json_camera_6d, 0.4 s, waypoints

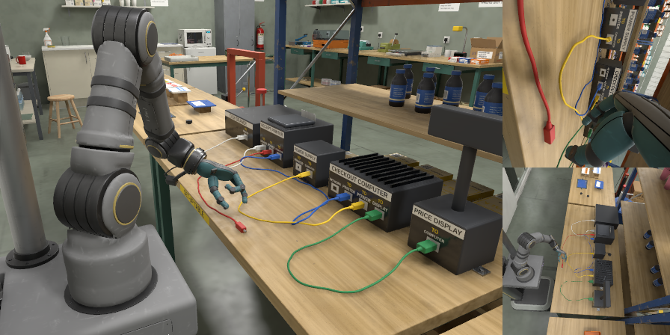R -37 77 894, 42 81 -40, 85 -21 48, 22, tips 13 15 105, 13 64 105, 5 37 62. Base. Camera 444, 0 -94 -35
{"arm": {"position": [-0.037, 0.077, 0.894], "rotation": [-0.303, 0.547, 0.780, 0.854, -0.208, 0.478], "gripper": 0.022, "thumb": [0.013, 0.015, 0.105], "index": [0.013, 0.064, 0.105], "middle": [0.005, 0.037, 0.062]}, "base": [0.000, 0.000, 0.000]}

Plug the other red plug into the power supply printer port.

{"arm": {"position": [-0.038, 0.077, 0.896], "rotation": [-0.302, 0.549, 0.779, 0.854, -0.208, 0.478], "gripper": 0.023, "thumb": [0.013, 0.015, 0.105], "index": [0.013, 0.064, 0.105], "middle": [0.005, 0.037, 0.062]}, "base": [0.000, 0.001, 0.000]}
